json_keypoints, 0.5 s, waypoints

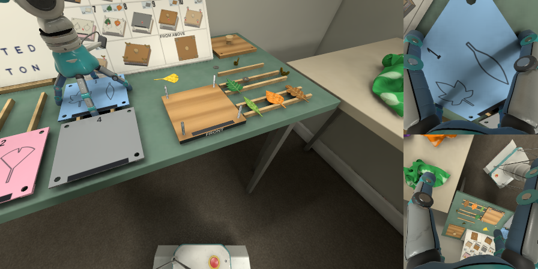R 322 -401 1243, 0 0 -100, 0 100 0, 126, tips 0 -72 123, 96 0 108, 0 72 123, -96 0 108. L 511 283 807, 0 0 -100, 38 -93 0, 126, tips 0 85 116, 85 0 116, 0 -85 116, -85 0 115. Base. Head 0 50. Camera 153 0 1074, 64 0 -77, 0 -100 0
{"right": {"points": [322.2, -401.0, 1363.1, 322.0, -474.4, 1243.3, 322.2, -328.3, 1242.9], "thumb": [0.0, -72.5, 123.2], "index": [96.4, 0.0, 108.5], "middle": [0.0, 72.3, 123.3], "ring": [-96.4, 0.0, 108.5]}, "left": {"points": [511.0, 282.5, 926.7, 538.9, 214.9, 806.7, 483.9, 350.3, 806.6], "thumb": [0.0, 85.2, 115.6], "index": [85.0, 0.0, 115.6], "middle": [0.0, -84.8, 115.7], "ring": [-84.8, 0.0, 115.3]}, "base": [0.0, 0.0, 0.000], "head": [0.000, 0.873]}

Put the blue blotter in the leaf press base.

{"right": {"points": [322.4, -400.9, 1363.1, 322.2, -458.1, 1243.3, 322.4, -344.4, 1243.0], "thumb": [0.0, -54.7, 123.4], "index": [96.4, 0.0, 108.6], "middle": [0.0, 50.3, 123.6], "ring": [-96.4, 0.0, 108.6]}, "left": {"points": [509.0, 267.7, 991.2, 536.8, 200.1, 871.3, 481.8, 335.4, 871.1], "thumb": [0.0, 83.3, 116.5], "index": [79.9, 0.0, 118.0], "middle": [0.0, -81.5, 117.7], "ring": [-80.2, 0.0, 117.9]}, "head": [-0.002, 0.873]}
